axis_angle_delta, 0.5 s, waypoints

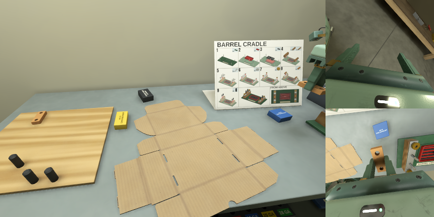R 522 -597 1030, 0 0 -100, -2 -100 0, 27. L -113 357 383, -86 -8 -51, -27 91 31, 110. Base. Head -14 34. Camera 223 -22 1236, 80 -20 -56, -25 -97 0

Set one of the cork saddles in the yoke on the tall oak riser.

right position: 0.0 0.0 0.0; gripper: 0.0
left position: 0.0 0.0 0.0
base: -1.3 -7.6 -5.4
